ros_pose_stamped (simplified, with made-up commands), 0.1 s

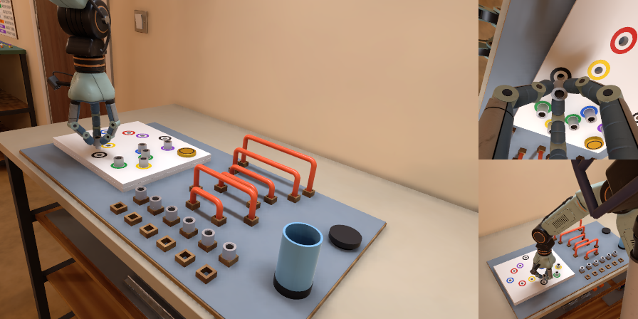R 386 183 75, 1 -1 -100, 100 1 1, 15, tips 0 -15 145, 15 8 145, -13 7 145. Base. Camera 52 -501 362, 72 57 -40, 65 -75 9
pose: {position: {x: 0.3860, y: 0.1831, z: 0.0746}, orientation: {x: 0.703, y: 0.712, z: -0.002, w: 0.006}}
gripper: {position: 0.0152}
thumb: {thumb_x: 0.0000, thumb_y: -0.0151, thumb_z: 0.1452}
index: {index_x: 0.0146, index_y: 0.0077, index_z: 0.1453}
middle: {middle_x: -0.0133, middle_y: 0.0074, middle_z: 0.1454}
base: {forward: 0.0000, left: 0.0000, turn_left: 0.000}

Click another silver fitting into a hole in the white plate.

pose: {position: {x: 0.3869, y: 0.1848, z: 0.0699}, orientation: {x: 0.702, y: 0.712, z: 0.002, w: 0.004}}
gripper: {position: 0.0003}
thumb: {thumb_x: 0.0000, thumb_y: -0.0097, thumb_z: 0.1424}
index: {index_x: 0.0049, index_y: 0.0031, index_z: 0.1406}
middle: {middle_x: -0.0034, middle_y: 0.0041, middle_z: 0.1405}
base: {forward: 0.0000, left: -0.0001, turn_left: 0.000}
